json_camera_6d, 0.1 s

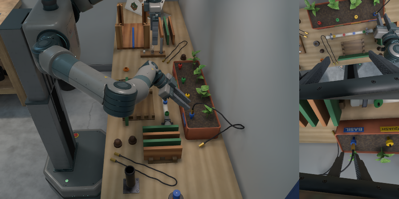R 179 23 1249, 71 58 40, 16 -68 71, 34. L 20 -308 1238, 0 73 68, 6 68 -73, 128. Base. Camera 1055, 0 -73 -68
{"right": {"position": [0.179, 0.023, 1.249], "rotation": [-0.685, 0.441, 0.580, 0.160, -0.685, 0.711], "gripper": 0.034}, "left": {"position": [0.020, -0.308, 1.238], "rotation": [0.998, -0.038, 0.042, 0.056, 0.681, -0.730], "gripper": 0.128}, "base": [0.000, 0.000, 0.000]}

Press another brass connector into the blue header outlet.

{"right": {"position": [0.199, 0.036, 1.223], "rotation": [-0.797, 0.417, 0.437, 0.001, -0.723, 0.691], "gripper": 0.034}, "left": {"position": [0.020, -0.308, 1.238], "rotation": [0.998, -0.037, 0.043, 0.057, 0.682, -0.730], "gripper": 0.128}, "base": [0.000, 0.000, 0.000]}
